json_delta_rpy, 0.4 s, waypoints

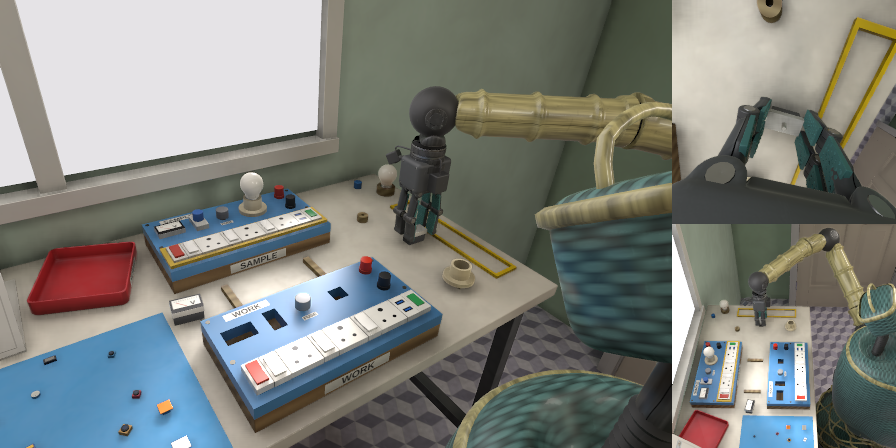R 604 -98 37, -1 0 -100, 23 -97 0, 44. Camera -81 334 509, 80 -30 -52, -32 -94 5

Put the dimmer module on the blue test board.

{"arm": {"position": {"x": -1.0, "y": 1.9, "z": 10.3}, "rotation": {"roll": 0.0, "pitch": 0.0, "yaw": 0.5}, "grip": 0.31}}
